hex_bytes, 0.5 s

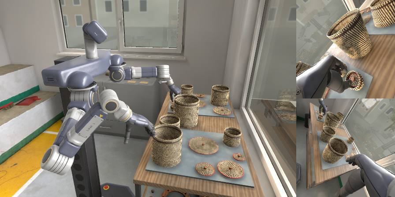R -47 490 737, 3 100 2, 85 -3 53, 96, tips 15 -12 123, 21 106 124, 4 106 125, -13 107 122, -28 104 102. L 211 661 1504, 2 100 -2, -75 3 66, 13, tips 15 -27 124, 15 -67 125, 7 -43 74, -10 -40 66, -21 -39 59. Base. Camera 752, 0 39 92, 100 1 0

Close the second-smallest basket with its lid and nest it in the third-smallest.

80080080080080080000080080080080080080080080080080080080080080080058863158780E7DF439D79800800800800800800800800800800800800800800800800800800
